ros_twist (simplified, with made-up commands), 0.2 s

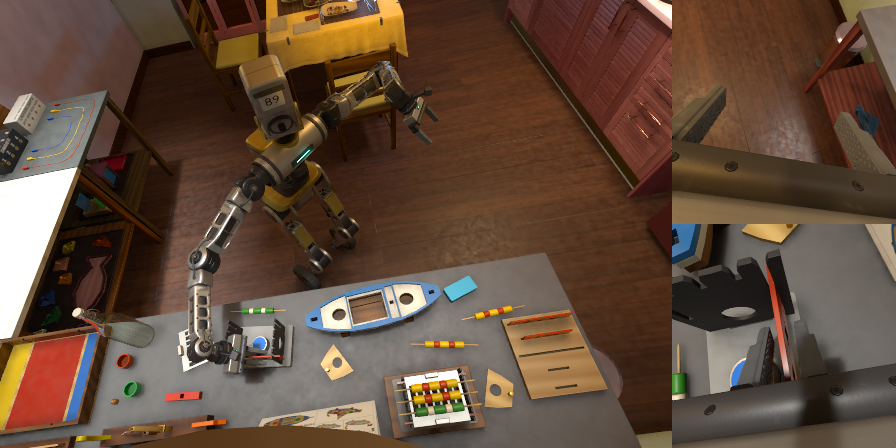R 430 -611 93, 51 43 -75, 65 -76 0, 22. L 426 378 285, 64 24 -73, 34 -94 0, 110. Base. Camera 873 -492 1226, -43 31 -85, 75 64 -15

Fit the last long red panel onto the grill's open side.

right_twist: {linear: {x: 0.000, y: 0.001, z: 0.017}, angular: {x: -0.01, y: 0.00, z: 0.00}}
right_gripper: {position: 0.022}
left_twist: {linear: {x: 0.000, y: 0.000, z: 0.000}, angular: {x: 0.00, y: 0.00, z: 0.00}}
left_gripper: {position: 0.110}
cmd_vel: {linear: {x: 0.000, y: 0.000}, angular: {z: 0.00}}
